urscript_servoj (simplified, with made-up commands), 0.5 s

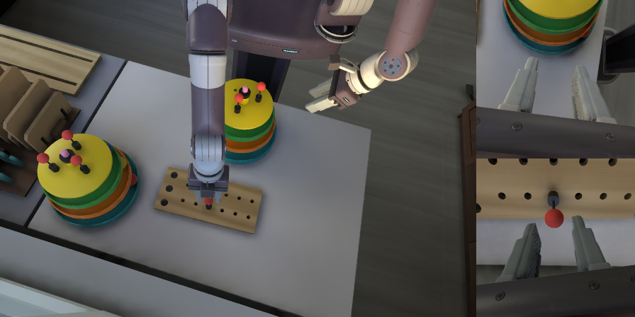R joints -12 57 7 74 -1 33 5, 587 -83 110, 16 3 -99, -13 99 0, 38. L joints 16 4 28 120 40 50 34, 317 147 245, -8 -53 -84, -99 14 0, 40. Torso joints 720. Base. Camera 837 -24 887, -44 0 -90, -16 98 8
right: servoj([-0.2014, 0.9974, 0.1179, 1.2870, -0.0137, 0.5738, 0.0856])
right: rq_move(152)
left: servoj([0.2708, 0.0728, 0.4918, 2.0907, 0.6949, 0.8686, 0.5975])
left: rq_move(145)
set_torso([0.720])
set_base([0.000, 0.000, 0.0000])

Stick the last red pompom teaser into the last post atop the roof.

right: servoj([-0.1995, 1.0354, 0.1284, 1.2668, -0.0145, 0.5426, 0.0846])
left: servoj([0.2703, 0.0747, 0.4915, 2.0889, 0.6946, 0.8692, 0.5985])
set_base([0.000, 0.000, -0.0002])
